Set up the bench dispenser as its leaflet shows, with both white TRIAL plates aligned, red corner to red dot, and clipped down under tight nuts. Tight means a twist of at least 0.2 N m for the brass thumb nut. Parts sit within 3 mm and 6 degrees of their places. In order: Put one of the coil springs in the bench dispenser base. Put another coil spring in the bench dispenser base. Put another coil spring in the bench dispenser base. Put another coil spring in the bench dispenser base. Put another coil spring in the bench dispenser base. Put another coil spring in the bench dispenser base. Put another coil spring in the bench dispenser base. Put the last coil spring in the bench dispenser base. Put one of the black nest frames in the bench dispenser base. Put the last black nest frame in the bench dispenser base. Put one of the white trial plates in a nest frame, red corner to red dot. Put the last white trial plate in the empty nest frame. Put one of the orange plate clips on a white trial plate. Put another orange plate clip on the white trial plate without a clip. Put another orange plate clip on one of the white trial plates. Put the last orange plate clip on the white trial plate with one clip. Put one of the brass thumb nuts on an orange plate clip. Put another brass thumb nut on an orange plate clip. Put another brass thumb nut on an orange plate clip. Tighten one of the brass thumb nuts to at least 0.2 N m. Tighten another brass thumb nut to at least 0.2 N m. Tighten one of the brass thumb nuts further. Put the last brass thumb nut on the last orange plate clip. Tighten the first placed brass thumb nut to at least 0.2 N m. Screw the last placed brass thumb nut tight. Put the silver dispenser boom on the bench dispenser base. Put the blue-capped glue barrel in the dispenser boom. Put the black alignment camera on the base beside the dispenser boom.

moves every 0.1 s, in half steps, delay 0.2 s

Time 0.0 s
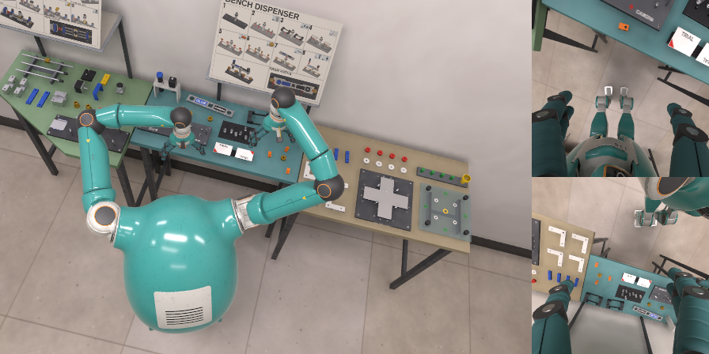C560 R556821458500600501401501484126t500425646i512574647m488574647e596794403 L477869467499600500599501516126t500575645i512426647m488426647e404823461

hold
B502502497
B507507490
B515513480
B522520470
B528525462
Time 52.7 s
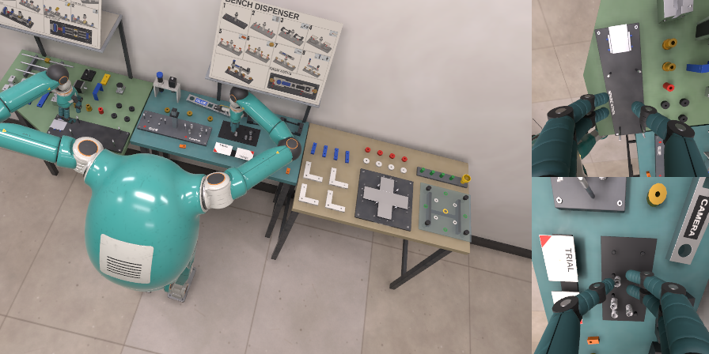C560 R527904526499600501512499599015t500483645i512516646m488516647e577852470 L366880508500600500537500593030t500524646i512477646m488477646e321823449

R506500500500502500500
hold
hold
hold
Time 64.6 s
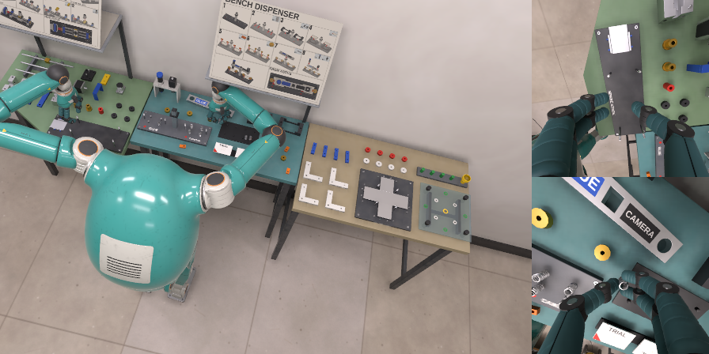C560 R505906537501600501593499536000t500491645i512510647m488506646e560855486 L366880508500600500537500593030t500524646i512477646m488477646e321823449

R374498519501492501500
R374496509501490501500
R381492493501486501500
R390488480501484501500
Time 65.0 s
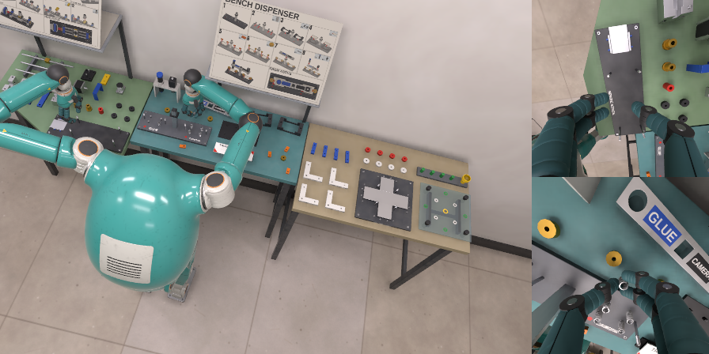C560 R477907542501600500591499541000t500491645i512510647m488506646e536855498 L366880508500600500537500593030t500524646i512477646m488477646e321824449

R412488473500486500500
R433490473500488500500
R458492478501492501500
R474494485501496501500
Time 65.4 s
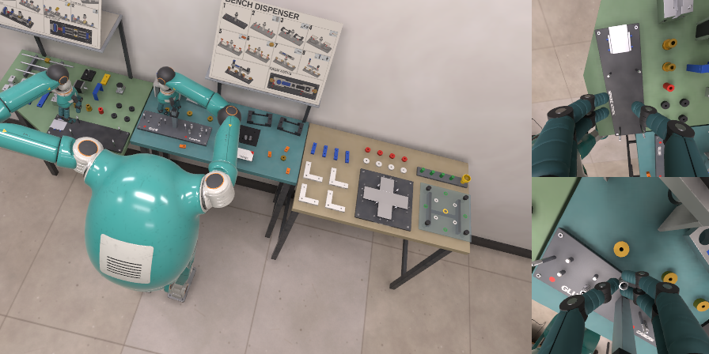C560 R451904538501600500586499551000t500491645i512510647m488506646e514853502 L366880508500600500537500593030t500524646i512477646m488477646e321824449

R487498491500498500500
R493500496
R497500497
R499500499
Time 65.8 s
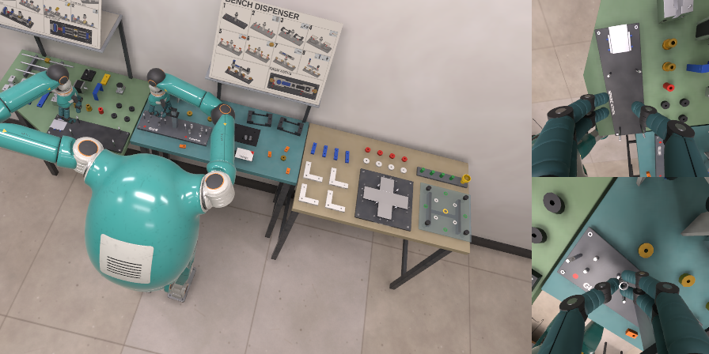C560 R446903536501600501584499554000t500491645i512510647m488506646e512852502 L366880508500600500537500593030t500524646i512477646m488477646e321824449

hold
R500500500i500494498m500498500
hold
Ri500496498m500497499
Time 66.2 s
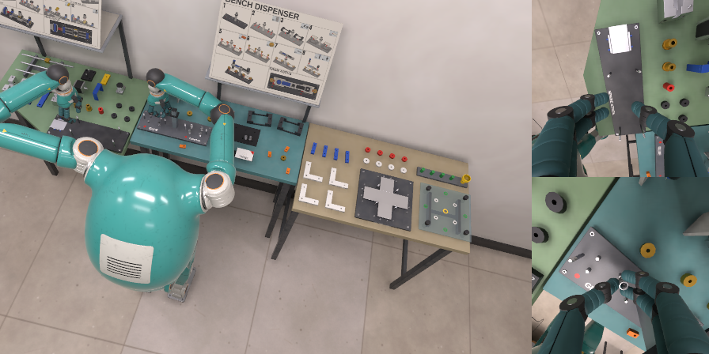C560 R446903535501600501584499554000t500491645i512510647m488506646e512852502 L366880508500600500537500593030t500524646i512477646m488477646e321824449

Rm500498499
Rt500503499i500497499
hold
R498506496
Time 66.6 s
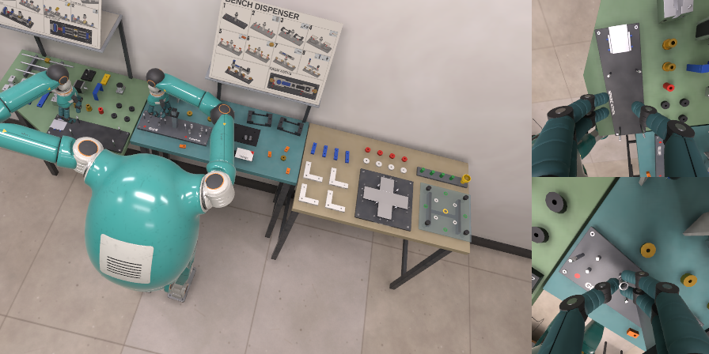C560 R445903535501600501584499554000t500491645i512510646m488506646e512852502 L366880508500600500537500593030t500524646i512477646m488477646e321824449

R498514493
R498518496
R500520500
R500520500
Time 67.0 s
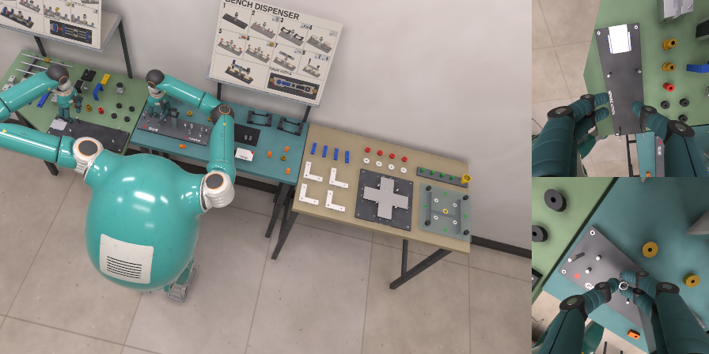C560 R445905535501600501584499554001t500490645i512510647m488506646e512853502 L366880508500600500537500593030t500524646i512477646m488477646e321824449

R500518500m500499499
R500510500t500501499i500498499m500501500
Rt500497500i500502500m500505501
Rt500495500i500504500m500507501
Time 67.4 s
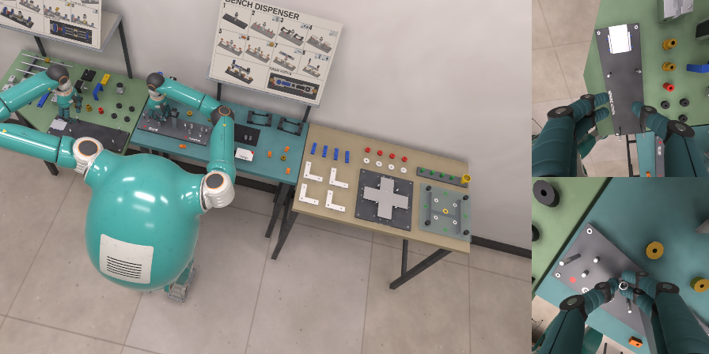C560 R445909534501600501584499554001t500490645i512510647m488506646e512855502 L366880508500600500537500593030t500524646i512477646m488477646e321824449

Rt500495501i500504500m500508501
Rt500497500i500504500m500506500
Ri500502500m500503500
hold
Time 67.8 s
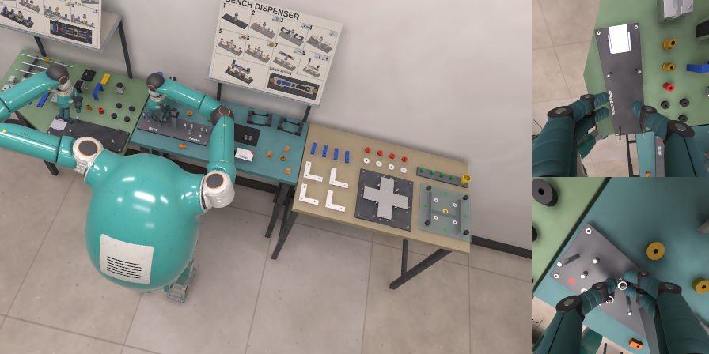C560 R445909534501600501584499554009t500486645i512513647m488512647e512856502 L366880508500600500537500593030t500524646i512477646m488477646e321824449

R500498500m500499500
R500488500
R501474501
R507468507
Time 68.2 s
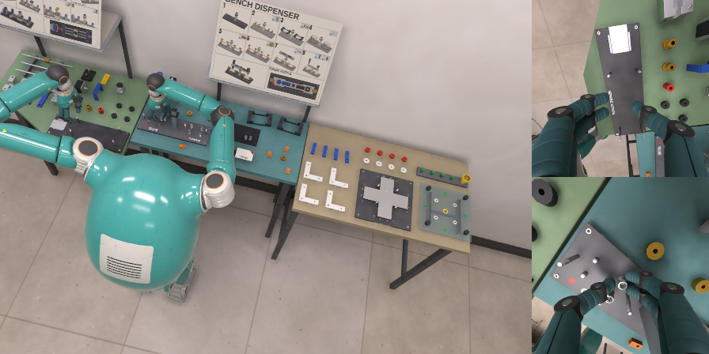C560 R445909534501600501584499554013t500485645i512515647m488515647e512856502 L366880508500600500537500593030t500524646i512477646m488477646e321824449

R518468513
R546474527500502500500
R575480542t500499500m500501500
R600492543
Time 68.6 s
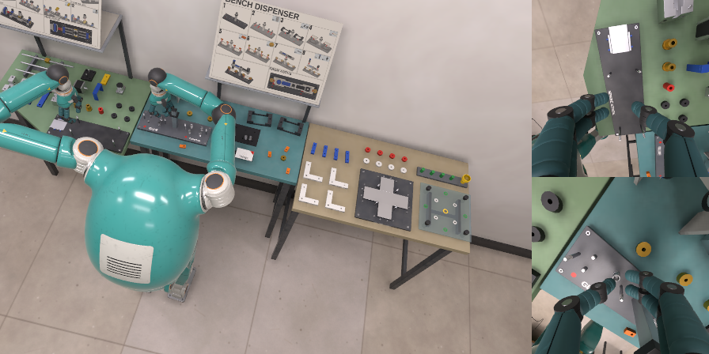C560 R448902537501600501584499554012t500485645i512515647m488514647e513852502 L366880508500600500537500593030t500524646i512477646m488477646e321824449

R616500535499496501500
R621506514499488501500
R623508491500480500500
R623508473500476500500
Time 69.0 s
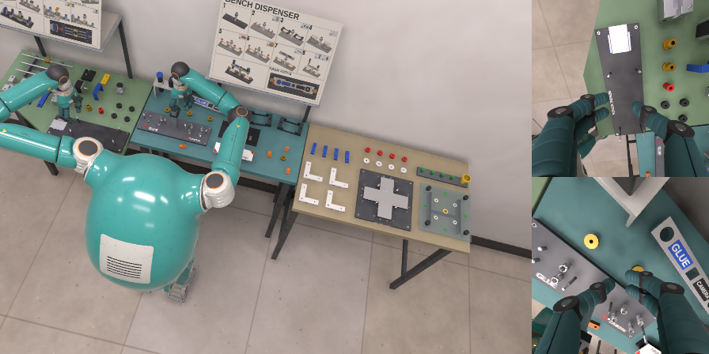C560 R472901545500600500583500555013t500484645i512515647m488515647e528851500 L366880508500600500537500593030t500524646i512477646m488477646e321824449

R621506463500476500500
R620506462499476499500
R620506462499476499500t500499500i500501500m500501500
R619506459499476499500
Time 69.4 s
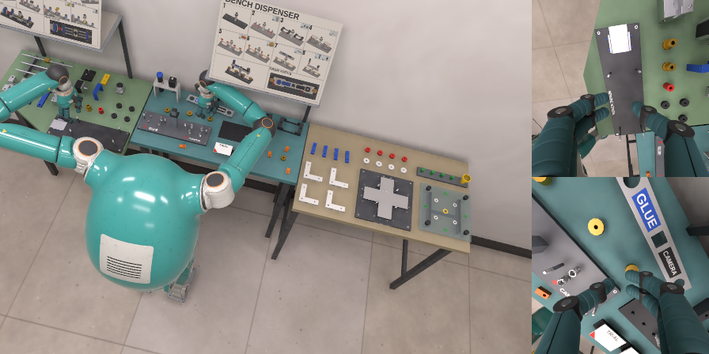C560 R499902538500600501572499569014t500484645i512515647m488515647e553852491 L366880508500600500537500593030t500524646i512477646m488477646e321824449

R618504457500476500500
R614502459499478501500
R605502460497480500500
R589502466499484499500
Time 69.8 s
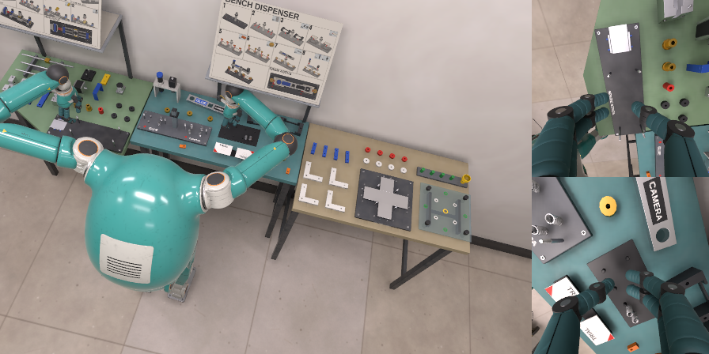C560 R525903528500600501558499581015t500483645i512515647m488516647e573851475 L366880508500600500537500593030t500524646i512477646m488477646e321824449

R568502475500488500500
R544502483500490500500
R529502488
R515500495500498500500
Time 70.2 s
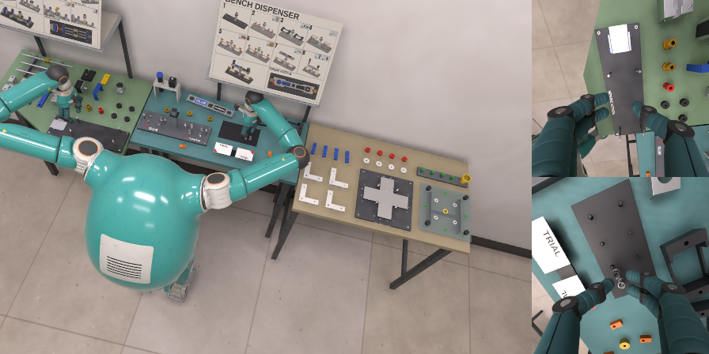C560 R543904521500600501548500587015t500483645i512515647m488516647e583849460 L366880508500600500537500593030t500524646i512477646m488477646e321824449

R508500497
R504500498
R503500500
hold
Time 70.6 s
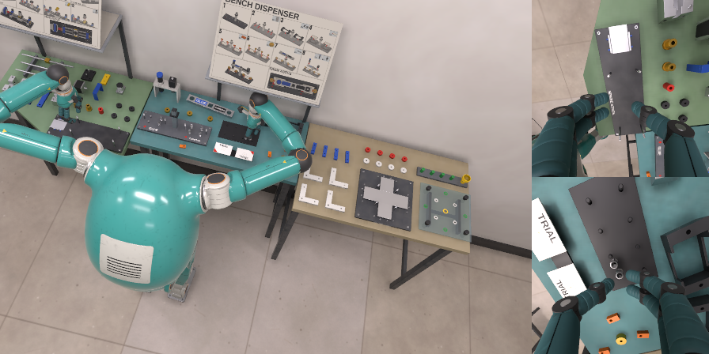C560 R546904520500600501547500588015t500483645i512515647m488516647e585848456 L366880508500600500537500593030t500524646i512477646m488477646e321824449

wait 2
R497508497499498499500
R496518496499496499500
R496524496
R497526497500498500500
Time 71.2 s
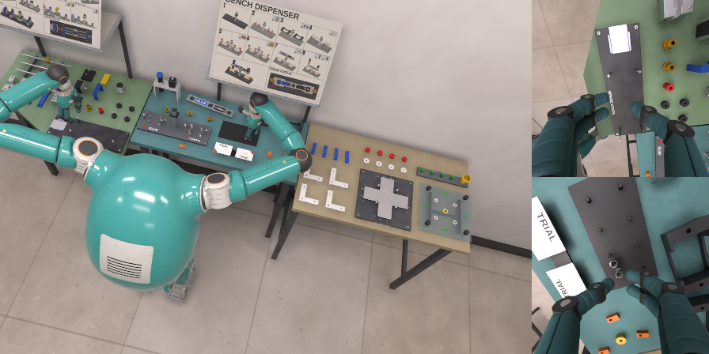C560 R546904520500600500546500589015t500483645i512515647m488516647e585848456 L366880508500600500537500593030t500524646i512477646m488477646e321824449

R497524500
R500518500t500504500i500495500m500495500
R500510500
R500502500t500504500i500495500m500494500
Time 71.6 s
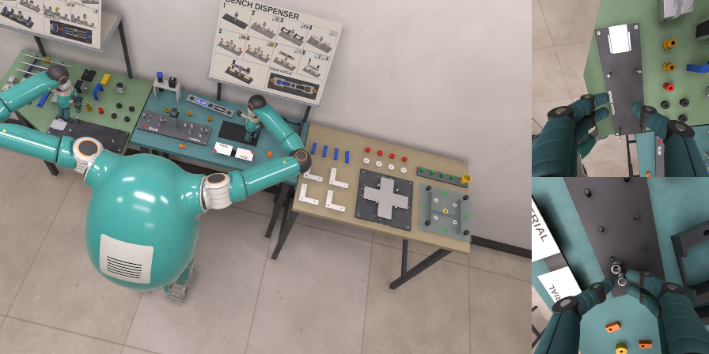C560 R545910519501600500545500590015t500483645i512515647m488516647e585850457 L366880508500600500537500593030t500524646i512477646m488477646e321824449

Rt500504500i500494500m500494500
Rt500504500i500494500m500494500
Rt500499500i500499499m500494499
Rt500503499i500497498m500498499
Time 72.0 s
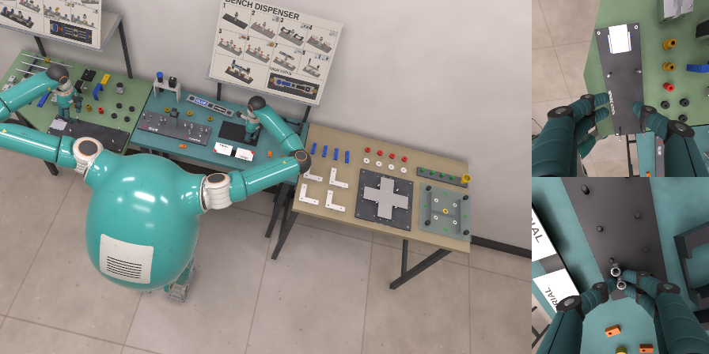C560 R545911519501600500545500589006t500487645i512511647m488510647e585851457 L366880508500600500537500593030t500524646i512477646m488477646e321824449

Rt500505498i500496498m500498498
R499498499
R500488500t500505498i500495498m500497498
R496472504i500494498m500497499
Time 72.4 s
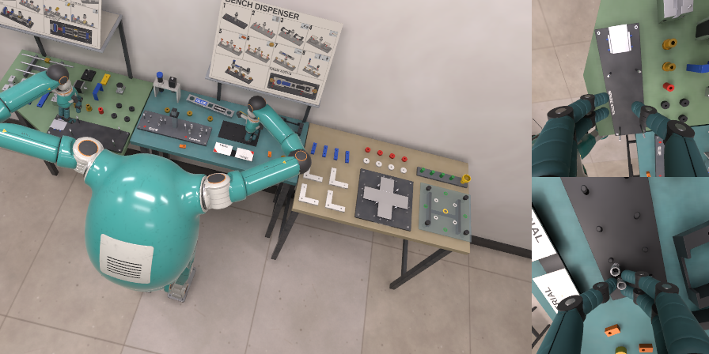C560 R545911519501600500545500589003t500489645i512510647m488507646e585851457 L366880508500600500537500593030t500524646i512477646m488477646e321824449

R481458518500504500500m500498500
R458454532500508500500m500499500
R425470540500508500500
R395492543500508500500e441508582
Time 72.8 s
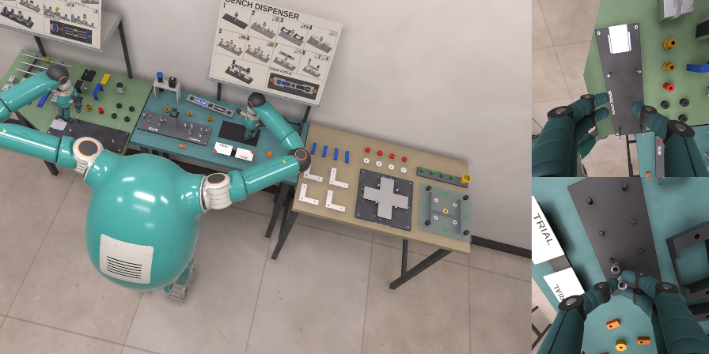C560 R544905521500600500546500589001t500489645i512510647m488506646e584849459 L366880508500600500537500593030t500524646i512477646m488477646e321824449

R381506541499508499500
R378512539501508499500
R376516537500506500500
R376510540500506500500
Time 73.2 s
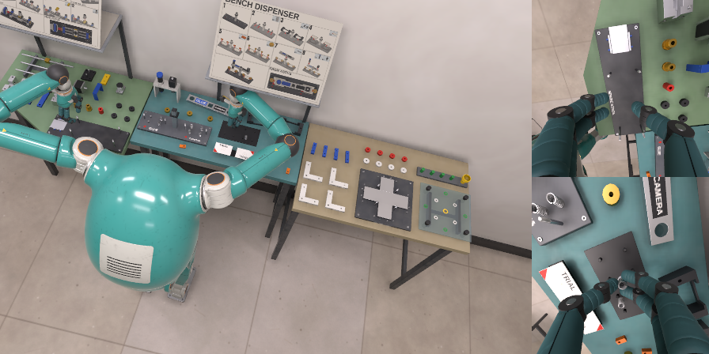C560 R523902531501600500551500586001t500489645i512509647m488506646e572851476 L366880508500600500537500593030t500524646i512477646m488477646e321823449

R375510539500508500500
R375508539503508500500i500493497
R376508534503506500500
R374506527501504501500
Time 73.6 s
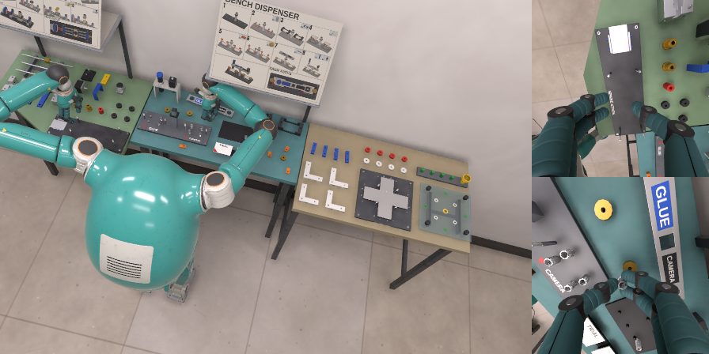C560 R495905539501600499556500583001t500489645i512509647m488506646e551854492 L366880508500600500537500593030t500524646i512477646m488477646e321823449

R372502512t500505498
R371498498
R376494481501496501500
R386490469501492501500
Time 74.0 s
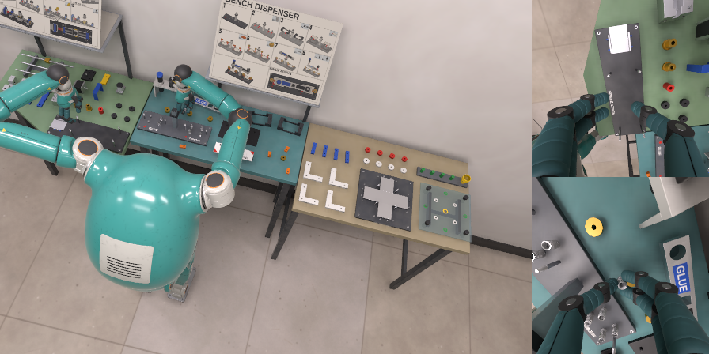C560 R467906545501600499559500581001t500489645i512509647m488506646e526854501 L366880508500600500537500593030t500524646i512477646m488477646e321823449

R407488466501492501500
R429490469500492500500
R450494478500494500500
R469496486
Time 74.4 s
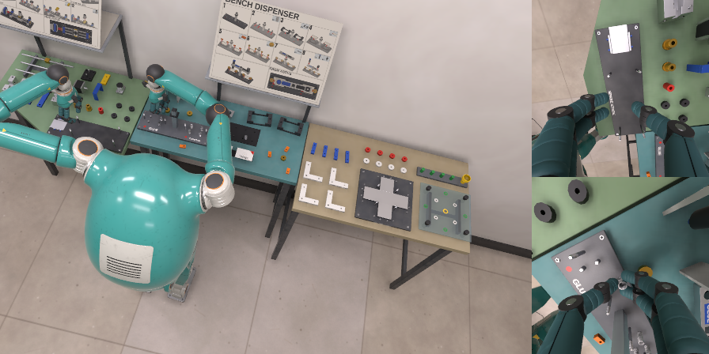C560 R442904540501600500555500583001t500489645i512509647m488506646e506852502 L366880508500600500537500593030t500524646i512477646m488477646e321823449

R485498492501498501500
R493500496
R496500499
hold
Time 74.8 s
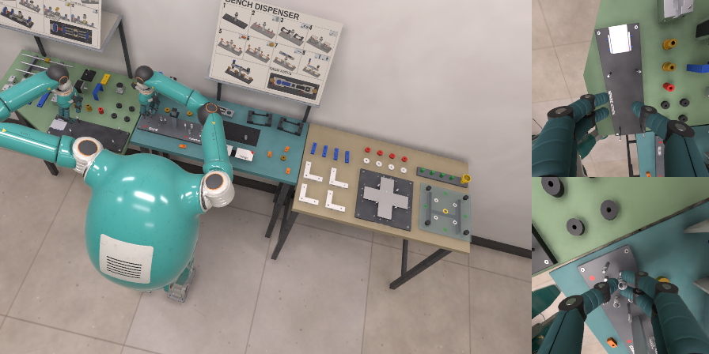C560 R434903537501600500552500585001t500489645i512509647m488506646e499851501 L366880508500600500537500593030t500524646i512477646m488477646e321823449

R499500499
hold
R500500500
hold
hold
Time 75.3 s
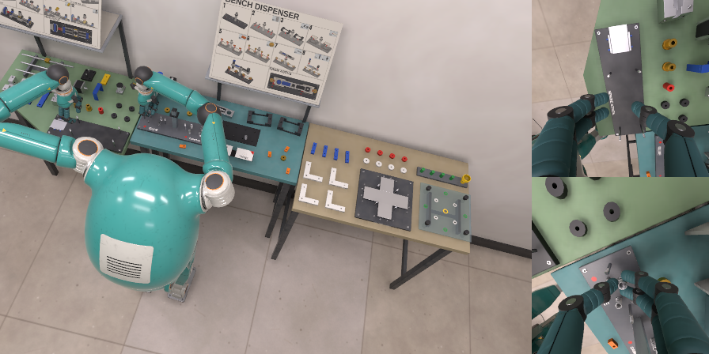C560 R434903536500600500552500585001t500489645i512509647m488506646e499851501 L366880508500600500537500593030t500524646i512477646m488477646e321823449

R500508500
R500516503
R500520503
R500520500
R500518500
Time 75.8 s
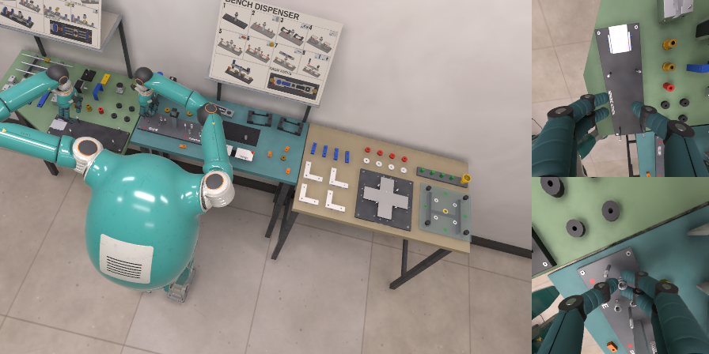C560 R434905537500600500552500585001t500489645i512509647m488506646e499852501 L366880508500600500537500593030t500524646i512477646m488477646e321823449

R500516500t500504498i500495498m500500501
R500510500t500501499i500498499m500500501
Rt500499500i500501500m500501500
Rt500498500i500502500m500502499
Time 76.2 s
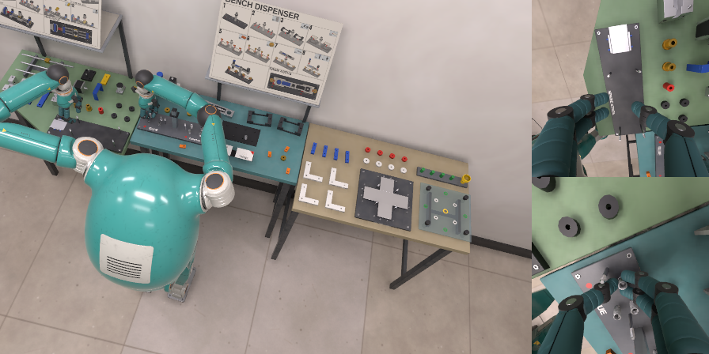C560 R434909537500600500552500585001t500489645i512509647m488506647e499854501 L366880508500600500537500593030t500524646i512477646m488477646e321823449

Rt500497500i500503500m500504499
Rt500496500i500503500m500504500
Rt500497500m500504500
Rt500499500
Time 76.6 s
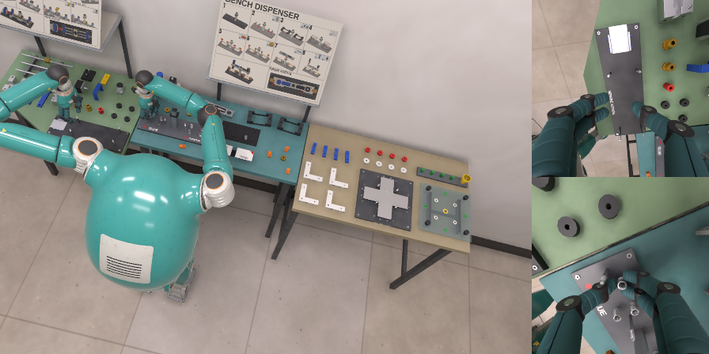C560 R434909537500600500552500585007t500487645i512512647m488509646e499854501 L366880508500600500537500593030t500524646i512477646m488477646e321823449

R500498500m500503500
R500486500
R503474500m500502501
R511468502500508500500
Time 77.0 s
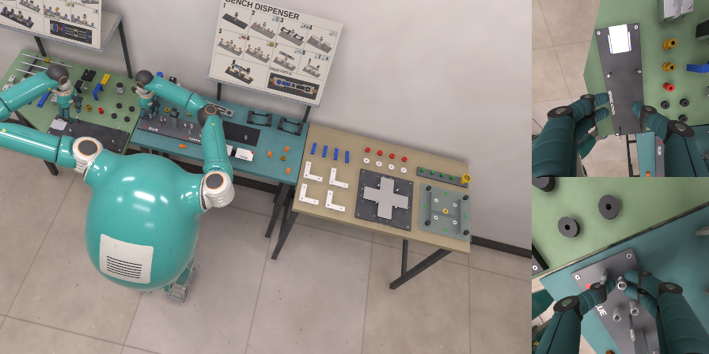C560 R434909537500600500552500585011t500485645i512514647m488512646e499854501 L366880508500600500537500593030t500524646i512477646m488477646e321823449

R527472505500518500500
R559480512499536499500m500501500
R589490517499556499500t500499501i500501500
R606496522500566500500
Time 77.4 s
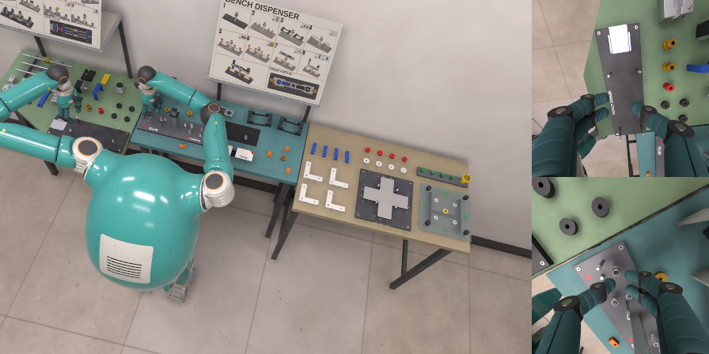C560 R438903537500600500561499580012t500485645i512514647m488514647e502851501 L366880508500600500537500593030t500524646i512477646m488477646e321823449

R617500521500570500500
R622502510500570500500
R624502495499568499500m500501500e609516479
R625502482499562499500
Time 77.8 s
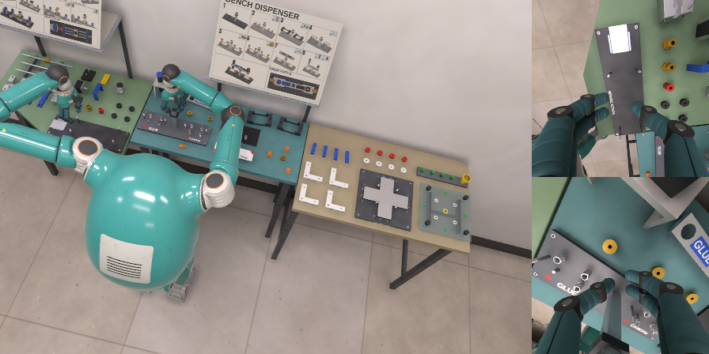C560 R463902541500600500592500540014t500484646i512515647m488514647e522852501 L366880508500600500537500593030t500524646i512477646m488477646e321823449

R626504473500556500500
R624502466500554500500
R625504461499554499500t500499500i500501500
R624502460499552499500
